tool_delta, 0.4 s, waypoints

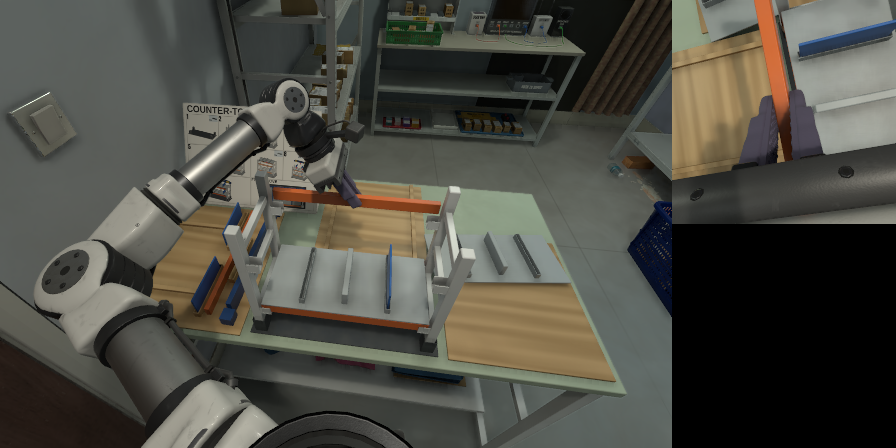R 38 407 483, 54 84 -8, -14 0 -99, 12. Base. Head -2 45. Camera 1468, 0 70 71, 100 0 0

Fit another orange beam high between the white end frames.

R499510500501499500488 B500500500 E500501
